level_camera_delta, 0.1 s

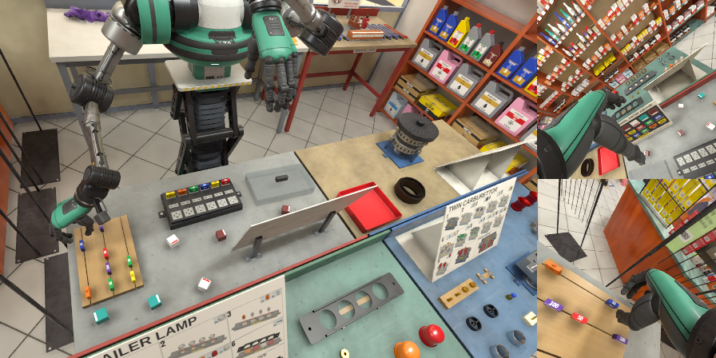R -391 789 409, 0 100 1, -89 0 -46, 29, tips 15 24 124, 23 68 125, 6 69 125, -10 40 66, -21 39 59. L 43 317 528, 0 100 0, -46 0 89, 96, tips 15 12 123, 21 -106 124, 4 -106 125, -13 -107 122, -28 -104 102. Base. Camera 871, 14 74 66, 98 -19 0

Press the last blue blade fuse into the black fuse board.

R496514497500500501501t500500500m500500500r500500500l500500500 L500500500
